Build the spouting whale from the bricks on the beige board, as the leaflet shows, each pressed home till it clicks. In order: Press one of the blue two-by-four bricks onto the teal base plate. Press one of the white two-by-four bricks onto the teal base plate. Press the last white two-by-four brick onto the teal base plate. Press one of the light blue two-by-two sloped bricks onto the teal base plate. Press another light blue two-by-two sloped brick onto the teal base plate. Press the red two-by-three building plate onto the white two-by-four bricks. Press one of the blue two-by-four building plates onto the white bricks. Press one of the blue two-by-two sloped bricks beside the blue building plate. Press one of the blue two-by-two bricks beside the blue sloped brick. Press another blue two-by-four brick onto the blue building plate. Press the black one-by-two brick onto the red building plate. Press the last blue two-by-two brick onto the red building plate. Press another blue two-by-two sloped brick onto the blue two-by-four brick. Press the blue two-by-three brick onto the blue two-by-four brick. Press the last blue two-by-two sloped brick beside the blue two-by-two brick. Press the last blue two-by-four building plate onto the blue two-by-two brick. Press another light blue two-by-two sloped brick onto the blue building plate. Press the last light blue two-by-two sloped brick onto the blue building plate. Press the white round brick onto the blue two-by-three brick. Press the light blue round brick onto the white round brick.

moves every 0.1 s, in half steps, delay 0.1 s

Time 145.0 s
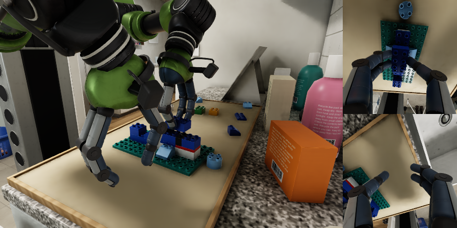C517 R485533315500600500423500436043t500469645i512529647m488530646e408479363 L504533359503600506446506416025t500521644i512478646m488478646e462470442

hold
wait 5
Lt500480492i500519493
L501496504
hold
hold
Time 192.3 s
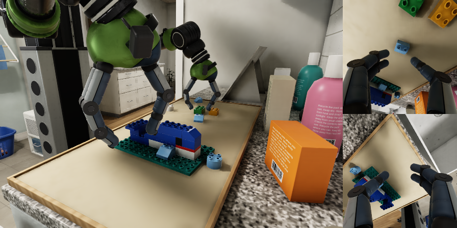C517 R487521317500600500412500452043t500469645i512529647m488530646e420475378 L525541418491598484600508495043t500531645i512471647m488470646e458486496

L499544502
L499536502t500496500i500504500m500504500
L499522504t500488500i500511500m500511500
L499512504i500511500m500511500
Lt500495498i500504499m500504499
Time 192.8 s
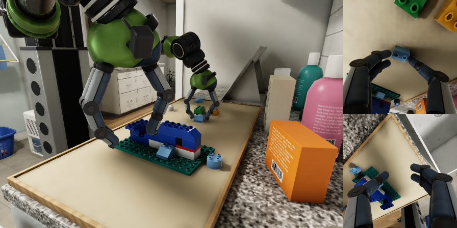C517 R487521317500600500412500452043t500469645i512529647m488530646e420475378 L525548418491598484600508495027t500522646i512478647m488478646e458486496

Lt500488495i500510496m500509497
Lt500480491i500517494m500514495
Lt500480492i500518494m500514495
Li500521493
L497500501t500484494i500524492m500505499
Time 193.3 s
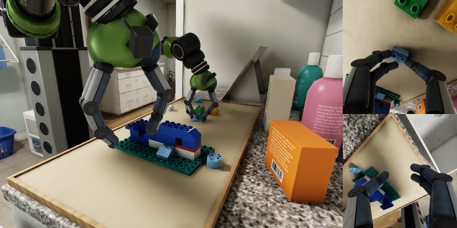C517 R487521317500600500412500452043t500469645i512529647m488530646e420475378 L525549418491598484600508495015t500517643i512476647m488493641e458486496

Li500525491m500502500
L497498501
L497482501t500486495i500524492m500499501
L496466501
L485446488500504500500t500488496i500522493m500498501
L471438475500506500500t500489497i500520494m500498501
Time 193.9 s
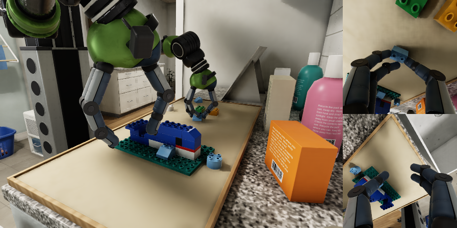C517 R487521317500600500412500452043t500469645i512529647m488530646e420475378 L525546418491598484600508495015t500517643i512475647m488494642e458486496

L447440452500512500500t500490497i500519494m500497501
L426446434498514499500t500491497i500520494
L410456420499518502500t500492497i500518494m500497501
L401462412499518502500
L399466407499516502500t500493498i500519494m500498501
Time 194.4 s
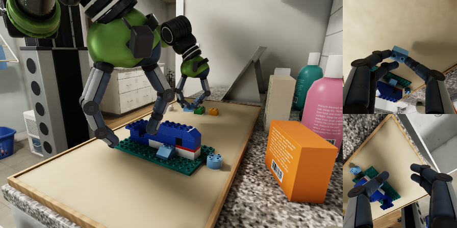C517 R487521317500600500412500452043t500469645i512529647m488530646e420475378 L513535406490598484599508486017t500517644i512476647m488491643e456485491

L397470407499514502500
L397472407499514502500t500490497i500520494m500501500
L396476409501514503500i500519494
L398480409499514502500
L400486410499514504500t500491497i500516495m500499500
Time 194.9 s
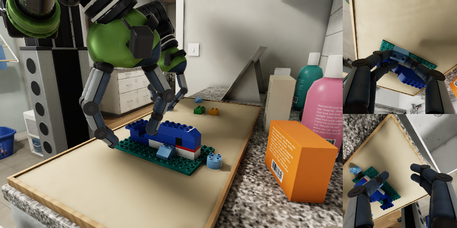C517 R487521317500600500412500452043t500469645i512529647m488530646e420475378 L492530387487598486597509476017t500518645i512477647m488491643e454481479

L413498423499512502500i500515495
L429512437499510502500t500492498i500515496m500498501
L456524463i500517495
L476528483
L491522497i500515495
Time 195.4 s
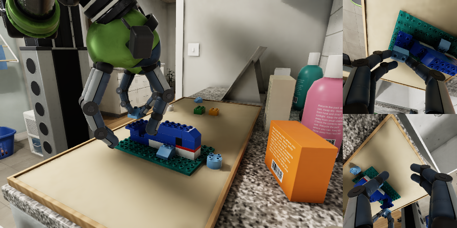C517 R487521317500600500412500452043t500469645i512529647m488530646e420475378 L478531373486598487595510469019t500519645i512477647m488489644e451477470

L497512501t500492498i500513496m500499500
Lt500493498m500498500
L499500504498500499500t500494498i500512496
hold
Li500513496
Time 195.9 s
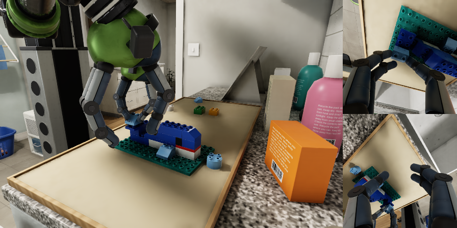C517 R487521317500600500412500452043t500469645i512529647m488530646e420475378 L477534372485598487595510469020t500520645i512477647m488487644e451477470

Lt500492498i500514496
L499498502t500491497m500501500
L499500502498502499500i500515495
L497502501
L497504501
L499504504498502499500
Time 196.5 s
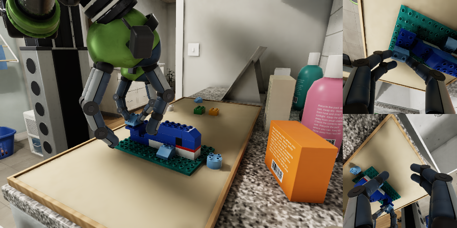C517 R487521317500600500412500452043t500469645i512529647m488530646e420475378 L477534372486598486594509468020t500520645i512478647m488488644e451478471

L501504504
hold
L501502504
L501506504497500501500
L501510504494500504500t500492498i500514496
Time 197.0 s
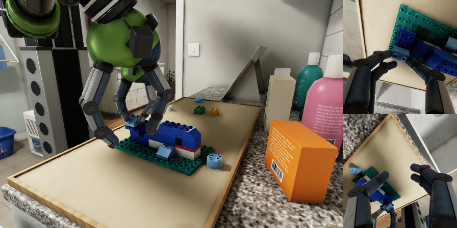C517 R487521317500600500412500452043t500469645i512529647m488530646e420475378 L477535372486598485594509467019t500519645i512478647m488488644e451478471

L500514506489500507500
L500518506486500510500
L500520506486500510500
L500520506
hold
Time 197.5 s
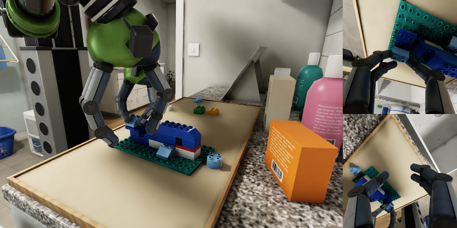C517 R487521317500600500412500452043t500469645i512529647m488530646e420475378 L477536372480595477594511467019t500519645i512477647m488488644e451480475

L498516506
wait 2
L501506504
L499498502500500500500
L499494502497500501500
L499492502
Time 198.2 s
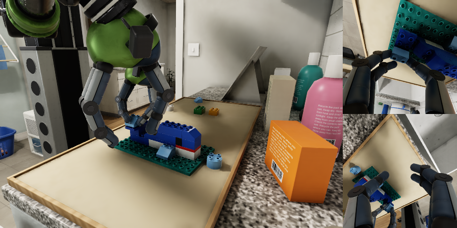C517 R487521317500600500412500452043t500469645i512529647m488530646e420475378 L477536372480595477594512467019t500519645i512477647m488488644e451480475

L499492504496500501500
L499492504
L499494504497500501500
Lt500494498i500513496m500499500
hold
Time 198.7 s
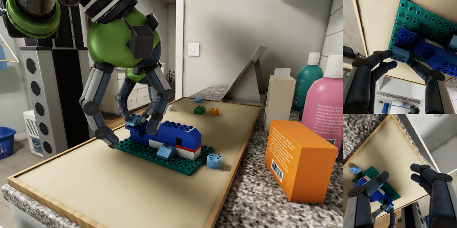C517 R487521317500600500412500452043t500469645i512529647m488530646e420475378 L477535372479594475593512466020t500520646i512477647m488488644e451481476

Li500512496
Li500513496
Lt500493498i500514496
Lt500492497
L497500503501500496500m500501500
L497502503
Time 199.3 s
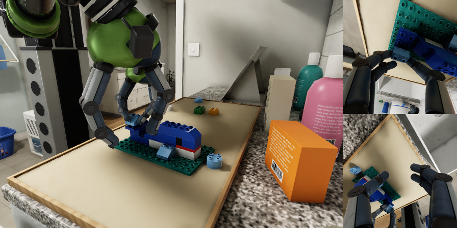C517 R487521317500600500412500452043t500469645i512529647m488530646e420475378 L477535372479594475593512466020t500520645i512478647m488487644e451481476

L497504503i500515495
L499504504t500491497m500501500
L501504504
hold
L501502504
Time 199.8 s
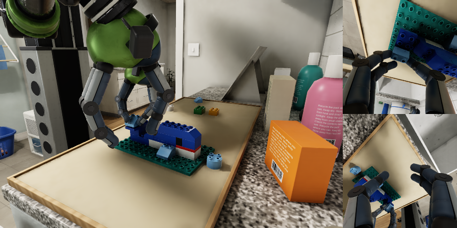C517 R487521317500600500412500452043t500469645i512529647m488530646e420475378 L477536372480595475594511466019t500520645i512478647m488488644e451480476

L501506504499500502500
L501508504494500504500
L501512504489500507500
L500518506486500510500
L500520506487500508500
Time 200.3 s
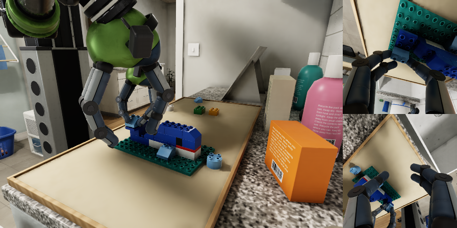C517 R487521317500600500412500452043t500469645i512529647m488530646e420475378 L477536372478593471593512466019t500519645i512477647m488488644e451481478

L501518504t500491498i500517495m500501500
Lm500502499
L499514504499500502500t500490497i500518494
Lt500491497i500516495
hold
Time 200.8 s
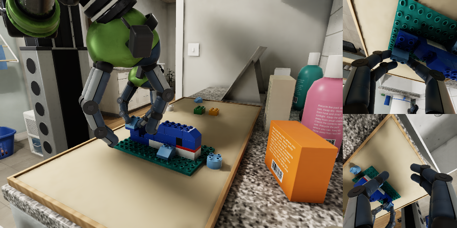C517 R487521317500600500412500452043t500469645i512529647m488530646e420475378 L477537372475591467593513465018t500518645i512477646m488489644e452482480

Lt500492498
Lt500491497i500520494m500502499
L498512506t500493498i500515496
L499506504t500498499i500505499m500501500
L499500504t500501500i500499500m500499500
L499498504t500502500i500498500m500498500
L499496504498500499500t500503500i500497500m500496500
Lt500504500i500497500m500495501
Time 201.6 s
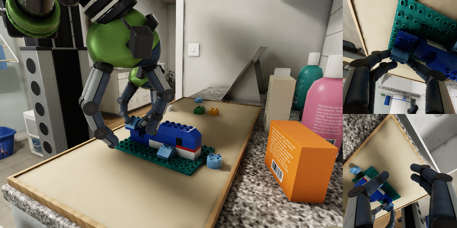C517 R487521317500600500412500452043t500469645i512529647m488530646e420475378 L478537372475591468593513465022t500520645i512474646m488488643e452482480

L499490504t500509500i500492500m500484502
L499478504t500508500i500495500m500486502
L501466504500500500500t500506501i500499500m500489502
L509458518503498499500t500503501i500502500
L523458538506494500500
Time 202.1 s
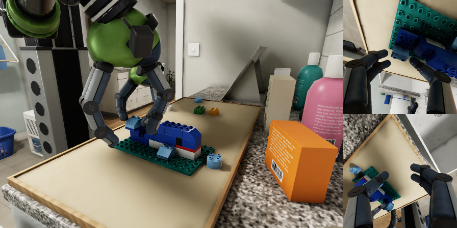C517 R487521317500600500412500452043t500469645i512529647m488530646e420475378 L478534373475591467593513465042t500530645i512469646m488472646e452482481

L540466567511488498500t500501500
L556476594518480498500m500499500
L566490614524474493500
L572496623526470492500
L573504625529468489500
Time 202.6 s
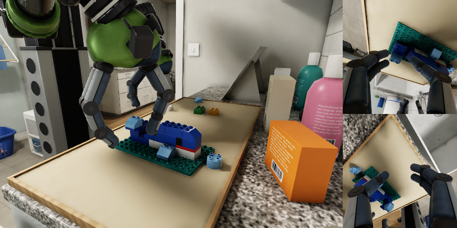C517 R487521317500600500412500452043t500469645i512529647m488530646e420475378 L487529388480594474596514478043t500531645i512470646m488471646e452485489

L575506624529466489500
L573510623530464487500
L575510624528462487500
L572512621526460486500
L569512617524462487500
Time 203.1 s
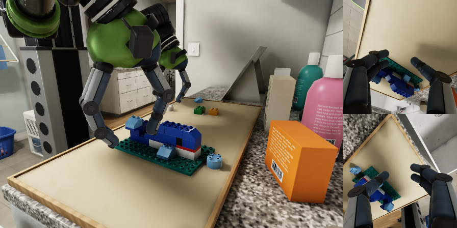C517 R487521317500600500412500452043t500469645i512529647m488530646e420475378 L502530413492599489600508504043t500531645i512470646m488470646e452487496

L561514604519466488500
L552516588516472491500
L537516564511480493500
L525516543506486496500
L512510525
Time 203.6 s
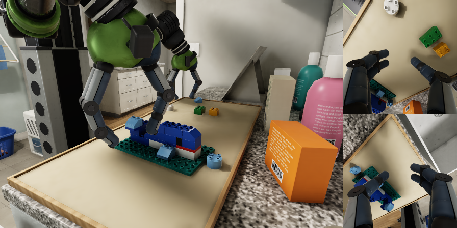C517 R487521317500600500412500452043t500469645i512529647m488530646e420475378 L513533431500600499597501525043t500531645i512470646m488470646e451488501

hold
L500502506
hold
hold
hold
hold
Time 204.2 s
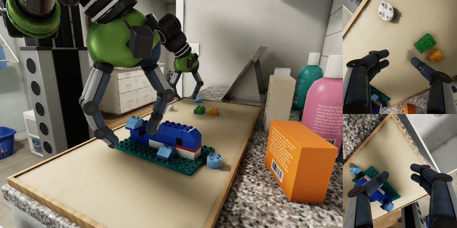C517 R487521317500600500412500452043t500469645i512529647m488530646e420475378 L514535433500600500596500527043t500531645i512470646m488470646e451488501

Re503492499 L499500502e503494497
Re503482499 Le503484499
Re502472501 Le501472498
Re500464500 Le500464500
Re500462500 Le500462500
Re503466499 L499498504e500466500
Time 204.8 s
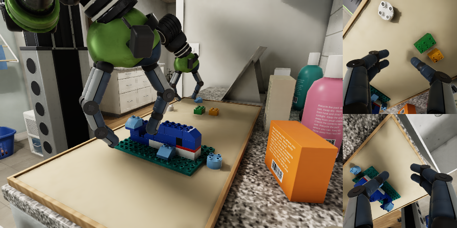C517 R487521317500600500412500452043t500469645i512529647m488530646e420471379 L514535433500600500596500527043t500531645i512470646m488470646e451483502

Le501476498
hold
hold
hold
hold
L504498518499494502500
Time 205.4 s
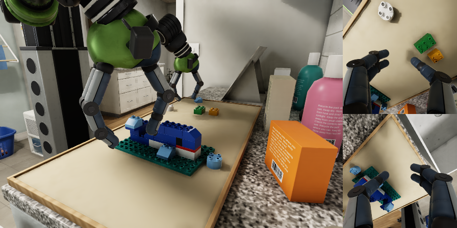C517 R487521317500600500412500452043t500469645i512529647m488530646e419468379 L514535433500600500596500527043t500531645i512470646m488470646e451480502

L512500538499484502500
L523504567498468506500
L532506592497452508500
L539508613499436510500
L541508625500424513500
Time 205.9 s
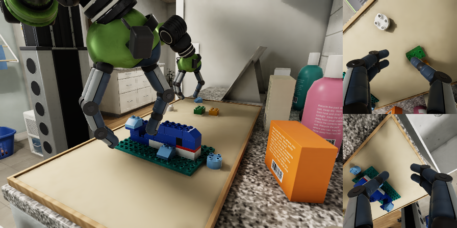C517 R487521317500600500412500452043t500469645i512529647m488530646e419468379 L518536446497600498588504548043t500531645i512470646m488470646e450481506

L544508630501414515500
L544506628502410518500
L544506628504408518500
L544506623507412517500
L539506613507422515500
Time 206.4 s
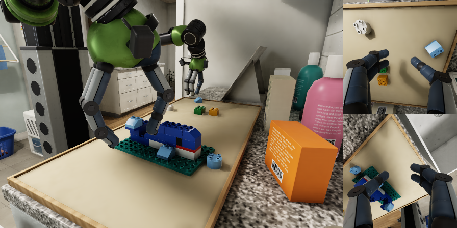C517 R487521317500600500412500452043t500469645i512529647m488530646e419468379 L527537471487599494544511589043t500531645i512470646m488470646e455481508

L533506599508436513500
L526504577506454508500
L517504555504470506500
L508502532504484501500
hold
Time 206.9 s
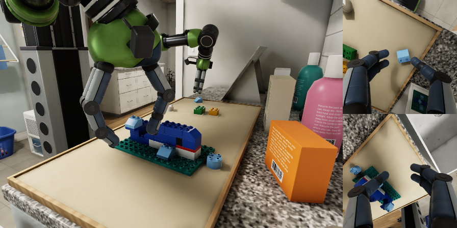C517 R487521317500600500412500452043t500469645i512529647m488530646e419468379 L532538486483598492512510599043t500531645i512470646m488470646e460480508

L500498506
hold
hold
L502504501499498497500
L502514501
L502530501500496500500
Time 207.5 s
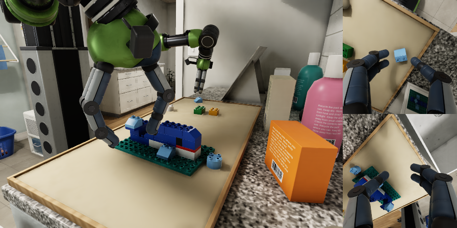C517 R487521317500600500412500452043t500469645i512529647m488530646e419468379 L532539486484598492510509599043t500531645i512470646m488470646e460480508

L499546502503498503500
L499548502
L499542502501500503500t500496500i500504500m500504500
L499528502t500488500i500512500m500512500
L499516502t500497500i500501500m500501500
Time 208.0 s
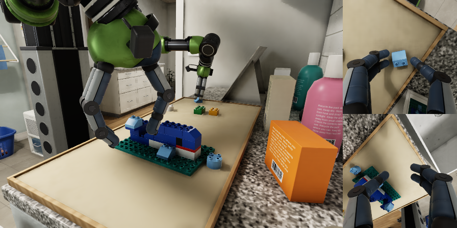C517 R487521317500600500412500452043t500469645i512529647m488530646e419468379 L532547486482598493509508599035t500526645i512474647m488474646e462479507

Lt500493498i500505499m500505499
Lt500485495i500512497m500512497
Lt500477491i500519494m500519494
Li500516495m500519494
Li500510497m500523493
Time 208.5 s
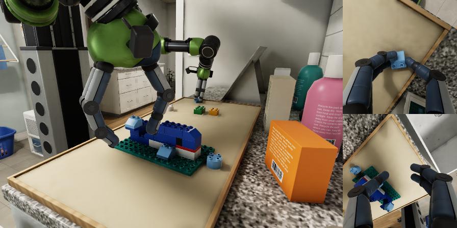C517 R487521317500600500412500452043t500469645i512529647m488530646e419468379 L532548486482598493509508599016t500516643i512492642m488475647e462479507

Lt500484494m500526491
Li500503500
L499498502t500485494i500501500m500525491
L499484502t500486495m500521493
L498468499t500487496i500499501m500519494
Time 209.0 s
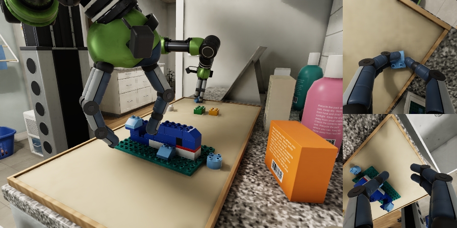C517 R487521317500600500412500452043t500469645i512529647m488530646e419468379 L532548486482598493509509599015t500517643i512493642m488475647e462479507

L490450486499508497500t500489496i500498501
L480444467499520497500t500490496m500518494
L467448438496542494500t500491497i500497501m500517495
L454456414496558494500t500492497
L445466396494574492500t500492498m500518495
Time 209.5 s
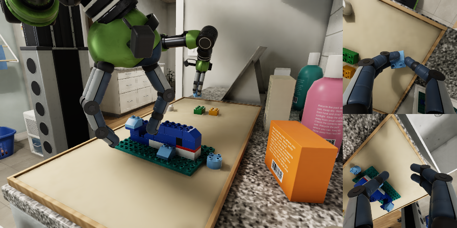C517 R487521317500600500412500452043t500469645i512529647m488530646e419468379 L529538478484599495527509596017t500517644i512491643m488475647e458480507

L442472388494580492500t500493498m500518494
L440480386497586490500
L442482387497586490500
L442486387498588493500i500499501m500516495
L440486386498586493500t500493497
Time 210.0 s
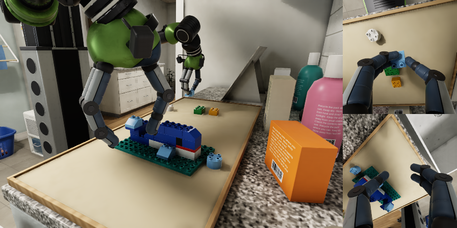C517 R487521317500600500412500452043t500469645i512529647m488530646e419468379 L518534455489599502576507565018t500518644i512490644m488476647e451481506

L441486384499586496500
L439484383499584496500
L440484381501582496500
L440484381503580497500t500491497i500501499
L438486381504580499500
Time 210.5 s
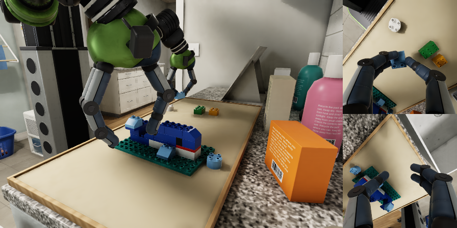C517 R487521317500600500412500452043t500469645i512529647m488530646e420468379 L506531431495600508599504512018t500519644i512489644m488477647e450480500

L438486381506578500500t500490497i500502499m500518494
L437484378506578500500t500489497
L437484378508576501500
L437486376508574503500
L437488376509570503500t500491497m500516495
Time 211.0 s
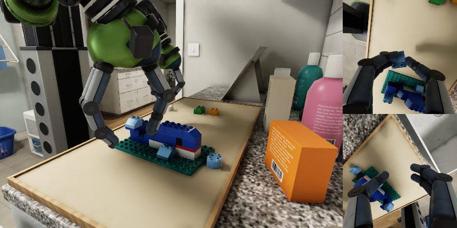C517 R487521317500600500412500452043t500469645i512529647m488530646e420468379 L494529406501599516591505459017t500518645i512491643m488476647e451477487

L439492379509564503500t500492497i500499500
L441496384508558503500t500492498i500498501m500515496
L448508401505544504500t500493498
L458520422503532503500m500516495
L474528453501518503500m500515495
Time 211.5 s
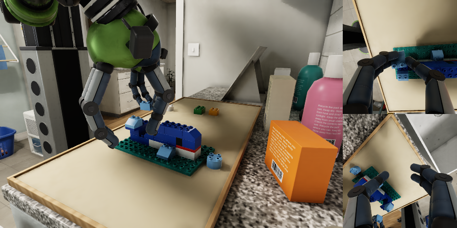C517 R487521317500600500412500452043t500469645i512529647m488530646e419468379 L484529383506598521570511429019t500519645i512489644m488477647e451469469

L486530478t500493498i500499500m500513496
L495522496499504502500t500494498i500498500
hold
L499504504m500514495
Lt500492498i500501500m500515495
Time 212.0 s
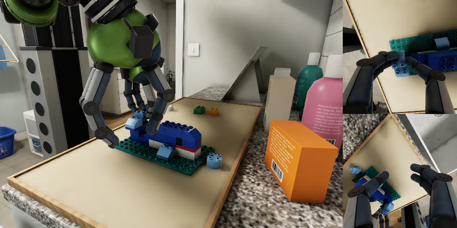C517 R487521317500600500412500452043t500469645i512529647m488530646e419468379 L482533380506598521566512426020t500519645i512488644m488477647e451467466

Lt500491497i500502500m500516495
Lt500489497
L500500500497504501500
L499502497497510503500t500490497m500515496
L498504495496512505500t500492497m500514496
L498504495t500494498i500498500m500513496
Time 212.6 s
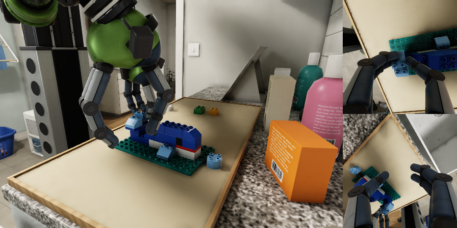C517 R487521317500600500412500452043t500469645i512529647m488530646e419468379 L482534380506598520564511424018t500519645i512489644m488477647e451467467

Lt500495499i500497501
Lm500512497
L499502502m500513496
L499504504t500494498
L499506504503500499500m500511497
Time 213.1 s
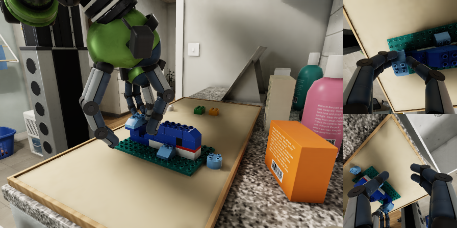C517 R487521317500600500412500452043t500469645i512529647m488530646e419468379 L482535379505598519562512422021t500520646i512487645m488477647e451467466

L499510504506500496500t500495498
L497514501511500493500
L497518501514500490500t500494498m500513496
L497520501514500490500t500492498i500501500m500514496
Lt500491497i500503499m500516495
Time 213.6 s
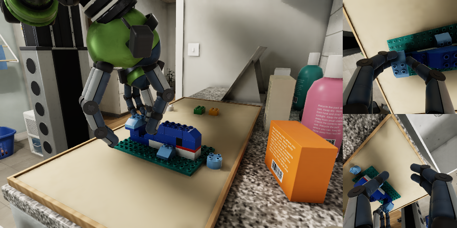C517 R487521317500600500412500452043t500469645i512529647m488530646e420468379 L482536379509597524562514423020t500519645i512487645m488477647e451464462

L497514503t500491497i500504499m500517495
L499514504i500505498
Lt500491497m500518494
Lt500488495m500515496
Lt500487495i500506498m500516496
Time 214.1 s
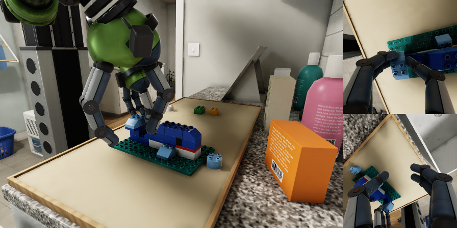C517 R487521317500600500412500452043t500469645i512529647m488530646e420468379 L482536378511596527563515423019t500517644i512486644m488476646e451462460

Lt500486495i500507498m500518496
Lt500489496i500506498m500514497
L499506504t500497499i500502499m500505499
L499500504t500501500i500499500m500500499
L499498504t500503500i500498500m500499500
Lt500504500i500497500m500498500
L499496504t500504500i500495501m500497500
L499490504t500509501i500486502m500493500
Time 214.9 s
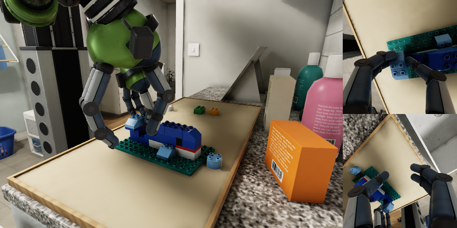C517 R487521317500600500412500452043t500469645i512529647m488530646e419468379 L482537378511596528563515423025t500520644i512484644m488473647e451463460

L499478504t500509501m500494500
L500464506t500507501m500499500
L501452515498498499500m500502500
R500498506 L505446535498496499500
R502500520500498500500 L512450570496492499500
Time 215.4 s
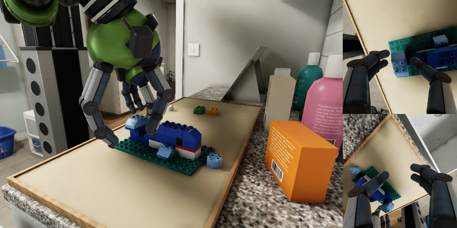C517 R487521317500600500412500452043t500469645i512529647m488530646e419468379 L482531379511596527563514424043t500530645i512471646m488469647e450465464

R504502544500494500500 L516458605494488500500
R506506579500490500500 L521468634492484499500
R509512613499486502500 L523476652489482500500
R512516642497482501500 L525482659487480500500
R515518658497478501500 L524488661487478500500
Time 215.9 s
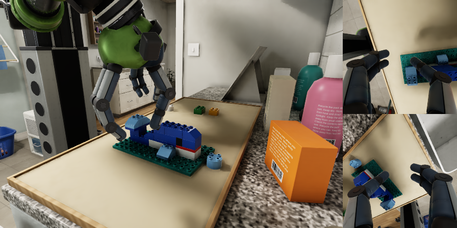C517 R488523330500600500415500447043t500469645i512529647m488530646e416473389 L486524401509597522570510429043t500530645i512471646m488470647e448478488

R516520667498474499500 L525490659487474500500
R515522668500472500500 L524490657487472500500
R515522668500470500500 L524490657487470500500
R515522668499468502500 L524490657487468500500
R517520669499466502500 L524490657487466500500
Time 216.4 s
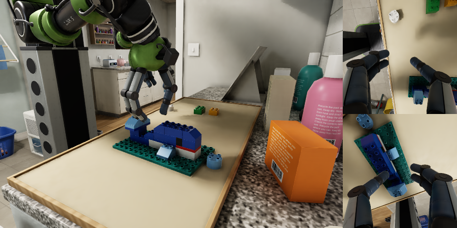C517 R491527362500600498426498433043t500469645i512529647m488530646e409479405 L490522432505599513581503442043t500530645i512471646m488470647e441482517

R517520669499464502500 L524490655487464502500
R515520668500464500500 L523490652487460502500
R516520667500462500500 L522492650489458502500
R514522666500460500500 L521494645489454500500
R515520664499460502500 L519496638491454501500
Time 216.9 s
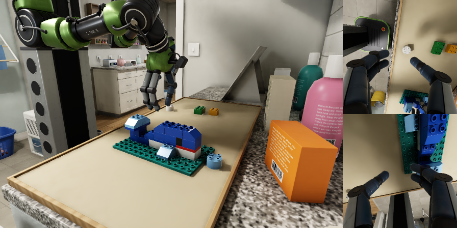C517 R494531396499600496445496416043t500469645i512529647m488530646e404481414 L495520463501600504594500465043t500530645i512471646m488470647e426479537

R515522664499460502500 L519498621494456500500
R515520664501460503500 L514502600496462501500
R515520662502458501500 L510506574498472499500
R515520658502460501500 L506510549500480500500
R513518644502464501500 L503508527
